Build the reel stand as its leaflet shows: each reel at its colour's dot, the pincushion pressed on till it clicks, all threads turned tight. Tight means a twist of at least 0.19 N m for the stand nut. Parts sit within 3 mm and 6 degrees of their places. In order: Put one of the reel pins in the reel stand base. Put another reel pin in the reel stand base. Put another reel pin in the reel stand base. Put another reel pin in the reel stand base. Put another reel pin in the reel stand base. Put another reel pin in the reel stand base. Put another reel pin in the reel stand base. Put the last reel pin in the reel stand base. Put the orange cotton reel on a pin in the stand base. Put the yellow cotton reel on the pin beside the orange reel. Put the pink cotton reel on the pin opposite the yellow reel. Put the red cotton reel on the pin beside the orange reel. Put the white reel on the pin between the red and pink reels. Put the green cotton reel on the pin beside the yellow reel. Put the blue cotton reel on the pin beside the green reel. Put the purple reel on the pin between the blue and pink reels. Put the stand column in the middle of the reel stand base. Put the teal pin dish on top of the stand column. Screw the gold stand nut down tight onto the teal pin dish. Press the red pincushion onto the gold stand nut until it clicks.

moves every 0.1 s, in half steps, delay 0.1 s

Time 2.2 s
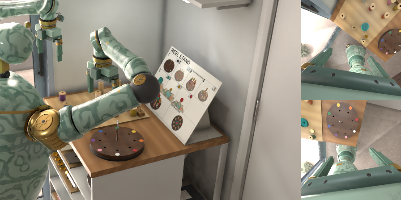C528 R467703625500600500577501436110e503660563 L405698701499600500576500435110e336660704

hold
B500500498
B500501492
L500500498 B500503483
B499504475
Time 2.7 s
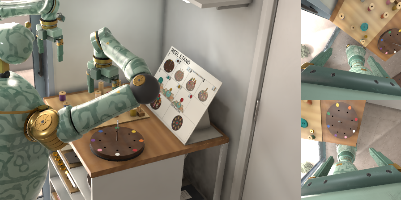C528 R467703624500600500576500435110e503660562 L407698700499600500575500434110e337660704

B499505467
R497498496 B499506459
B499507450
L500498500 B499508444
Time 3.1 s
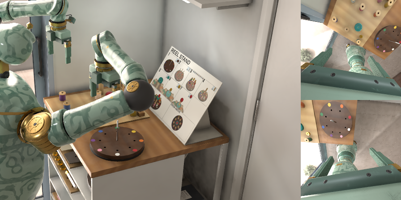C528 R469703613500600500567500426110e497660547 L420699697499600500566500425110e351660710

B499509438
B499510432
B499511427
B498511424
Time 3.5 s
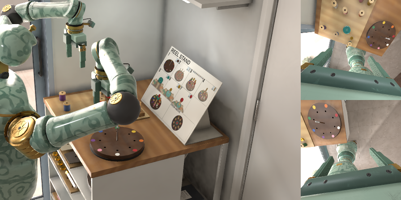C528 R471703599500600500554501416110e488660531 L436698689499600500553500415110e368660713

B498512419
B499512417
B499512415
B499512415
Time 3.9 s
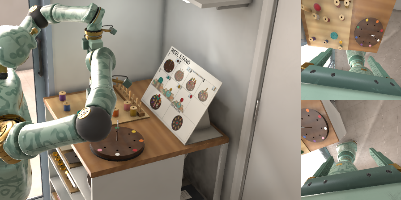C528 R468703578500600500532501405110e470660509 L456698675499600500531500405110e395660714

B499513416
B498513416
B498512418
B499511422
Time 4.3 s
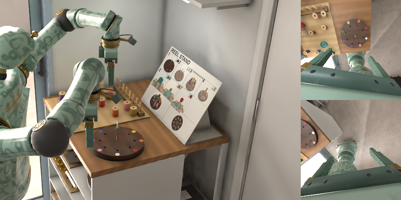C528 R461703558500600501508501400110e445660491 L473699655499600500507500400110e423660708

B499511425
B499510430
B499509436
B499509440
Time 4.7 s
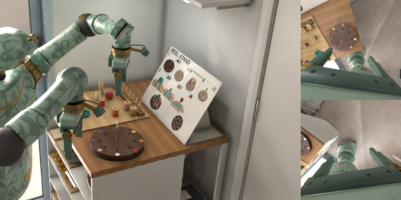C528 R450703543500600501486501401110e420660480 L483698634499600500485500401110e446660697

B499508447
B499507454
B499505463
B499504471
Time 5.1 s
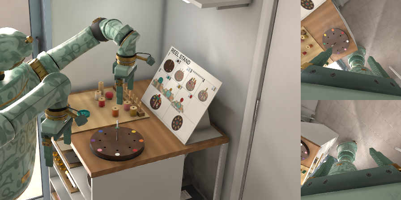C528 R441703533500600501471501404110e401660476 L487698619499600501470500405110e461660686

B499503479
B500502487
hold
hold
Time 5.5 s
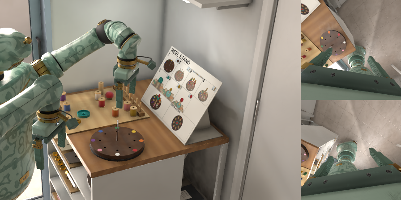C528 R438703530500600501466501406110e392660475 L488698614499600501465500406110e467660680

hold
hold
R498496500 L498496500
R498486500e498492500 L498484500e488474502
R496468503e496476503 L496468501e478448501
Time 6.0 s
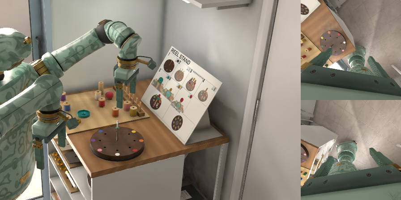C528 R438702530500600501466501406110e392660475 L488698614499600501465500406110e467660680

R494452503500500498500e493462505 L494450503500500498500e476434500
R496444501e491454507 L496444503e475432498
R498448500e491454507 L500446500e479438495
R500456500e495458507 L502456500e485448494
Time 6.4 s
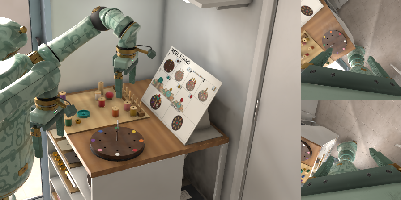C528 R437692531501600501466501406110e391652476 L487687614500600500465500406110e462647680

R502460500e495458507 L502460500e487450496
R502466500500500500500e495460505 L502466500e490452498
R502482500e498474502 L500482500e493466497
hold
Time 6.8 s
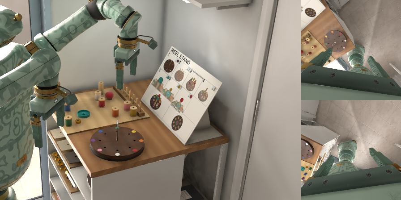C528 R438684531501600501466501406110e390643477 L488680614499600500465500406110e459636679

hold
hold
R498496500500500500500 L498496500500500500500
L498496500500500500460
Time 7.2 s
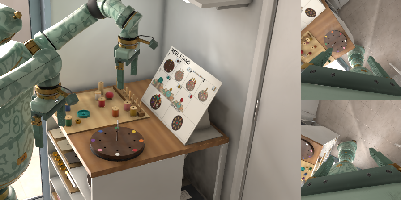C528 R438684530500600501466501406110e390642477 L488680614499600500465500406110e459634679

L500504510500500500460
L504514524500500500460
L507528545500500500460
L510542567500500500460
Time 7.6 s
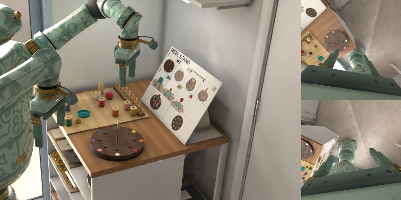C528 R438684530500600501466501406110e390642477 L489683619499600501465500406041e459637683

L510552581500500500483
L512558589
L514558591
L514558591
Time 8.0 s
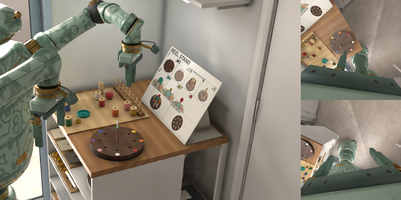C528 R438684530500600501466501406110e390642477 L491694634499600500465500406024e457645695

L512556589
L512558589
L512560591
L514558591
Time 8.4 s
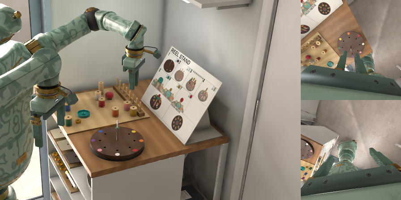C528 R438684530500600501466501406110e390642477 L494708656499600500465500406024e449660711

L514556589
L512558589
L512558589
L514558591
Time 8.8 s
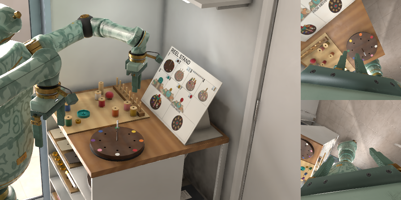C528 R438684530500600501466501406110e390642477 L496719672499600500465499406024e442668718

L514558591
L514558589
L514558591
L514558591
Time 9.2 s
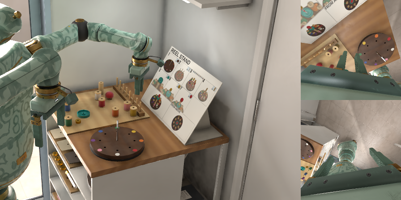C528 R438684530500600501466501406110e390642477 L499732692499600500465499406024e435675722

L513556585
L512556579
L510550563501500496500
L507542543
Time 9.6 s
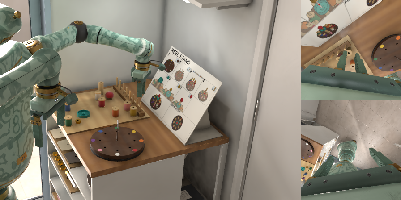C528 R438684531500600501466501406110e390642477 L501744709499600500465499406024e432677724

L503530522
L501516508500500500500
hold
L502500498
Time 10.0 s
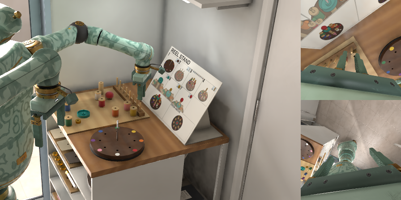C528 R438684530500600500466501406110e390642478 L502750714500600500465500406024e433678724

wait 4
L498500500
hold
L498498498
hold
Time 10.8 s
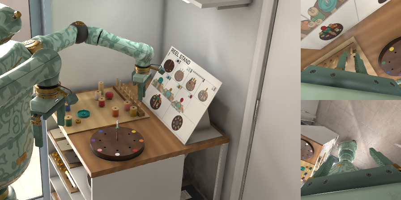C528 R438684531500600500466501406110e390642478 L502750714500600500465500406024e433678724

hold
L500500500
L498508500
L496518499
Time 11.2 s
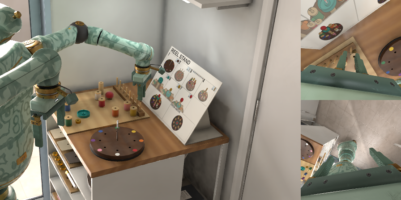C528 R438684531500600500466501406110e390642478 L502750713500600500465500406024e433678724

L496528499
L498534498
L498530498
L500520498
